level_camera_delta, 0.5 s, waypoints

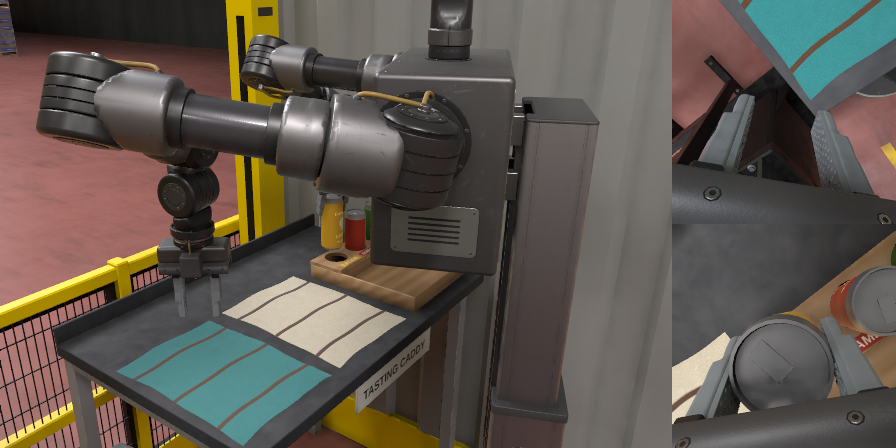R -13 555 1548, -17 93 34, 89 -1 46, 54. L -229 511 927, 0 100 0, 100 0 3, 45. Base. Camera 1537, 0 36 93, 100 0 0

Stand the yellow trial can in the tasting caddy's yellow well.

R510500486500500500490 L500500500500500500500 B500500500
